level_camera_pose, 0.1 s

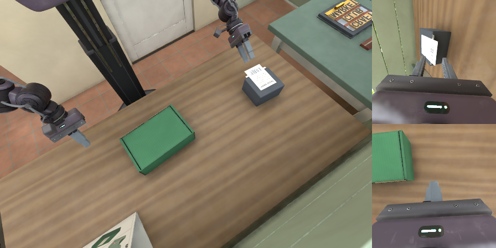R -411 590 208, 25 91 -34, -81 0 -59, 0. L 208 629 581, 40 50 -76, -23 86 45, 40. Base. Camera 732, -9 91 41, 100 9 0
R397648302525591466419500441000 L552657395540550424477586545040 B500500500

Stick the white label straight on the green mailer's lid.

R397648302525591466419500441001 L554660391540550423477586545040
